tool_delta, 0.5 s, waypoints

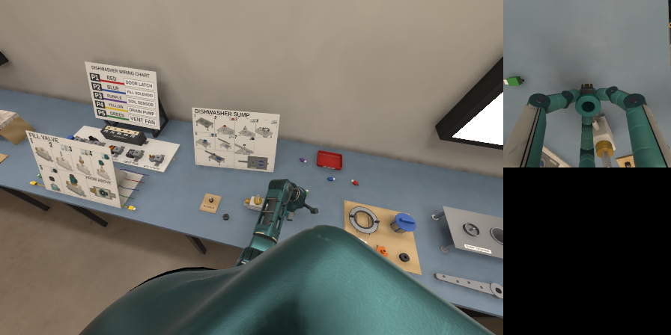R 159 829 363, 0 100 -1, -93 -1 -38, 30, tips 0 -22 152, 21 12 152, -21 12 152. Base. Head -49 54. Camera 1718, 0 81 58, 100 0 0

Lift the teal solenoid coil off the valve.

R505496543501500502485t500514494i480489489m519489490 B500500500
